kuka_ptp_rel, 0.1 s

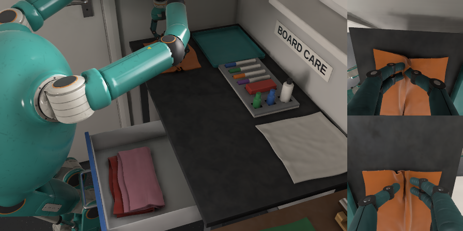R joints 119 28 -76 57 93 -91 -106, 609 11 842, -1 1 -100, -95 32 1, 20, tips 0 -19 145, 12 18 147, -12 18 147. L joints 129 46 -111 53 -58 77 8, 670 193 846, -1 -1 -100, 95 -33 -1, 0, tips 0 7 143, 12 -8 145, -12 -8 145. Torso joints 357. Base. Camera -94 -935 1622, 43 59 -68, 80 -60 -1

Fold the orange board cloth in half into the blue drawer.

R: GRIP(24.9)
R: SET_thumb({thumb_x 0.0, thumb_y 3.3, thumb_z -0.7})
R: SET_index({index_x 0.0, index_y -2.8, index_z 0.0})
R: SET_middle({middle_x 0.0, middle_y -2.7, middle_z 0.0})
